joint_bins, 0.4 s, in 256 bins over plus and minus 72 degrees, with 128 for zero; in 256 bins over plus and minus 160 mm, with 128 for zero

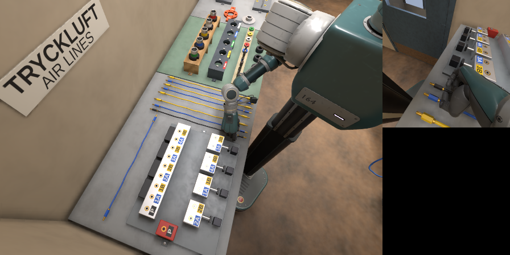R joints -62 0 20 117 65 -58 -62, 51 -152 12, -25 32 -91, 90 42 -10, 7, tips 18 31 106, 18 63 108, 6 43 74, -10 40 66, -22 39 60. Torso joints 896. Base. Camera 515 -53 821, -36 -31 -88, -68 74 2

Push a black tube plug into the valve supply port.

130 131 125 122 130 134 128 18 128 128 128 128 128 128 128 128 128 128 128 128 128 128 128 130 128 128 128
